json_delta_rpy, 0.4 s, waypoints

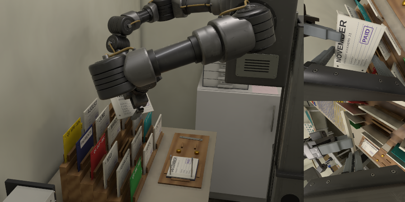R 476 -49 302, -46 57 -68, 42 -53 -73, 5. L 480 8 270, 43 -53 -73, -48 54 -69, 110. Base. Camera 101 1290 830, 21 -90 -38, -98 -22 0

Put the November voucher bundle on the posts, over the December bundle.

{"right": {"position": {"x": -0.5, "y": -0.4, "z": -0.3}, "rotation": {"roll": -0.1, "pitch": -0.5, "yaw": 0.0}, "grip": 0.00}, "left": {"position": {"x": -0.6, "y": -0.1, "z": -0.1}, "rotation": {"roll": 0.0, "pitch": -0.1, "yaw": -0.1}, "grip": 0.87}}
